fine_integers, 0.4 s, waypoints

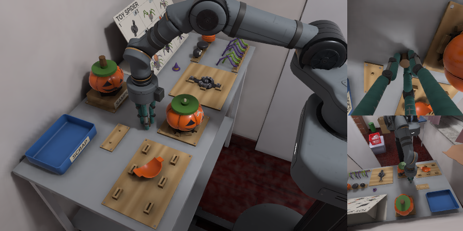R 629 6 17, 0 -1 -100, -54 -84 1, 24. Base. Camera 257 576 757, 29 -63 -72, -91 -42 0
62873,605,1734,30071,-8887,-14,2442,0,0,0

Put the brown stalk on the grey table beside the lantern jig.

62865,617,1734,30082,-8871,19,3963,-19,0,0
